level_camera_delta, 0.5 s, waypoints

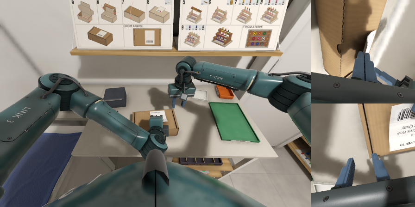R 112 420 396, 0 100 1, -99 0 -10, 36. L 12 438 308, 8 56 82, -5 -82 56, 0. Base. Head 0 46. Camera 541, 0 72 70, 100 0 0

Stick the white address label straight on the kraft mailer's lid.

R498501500 L500505498500500500499 B500500500 E500500
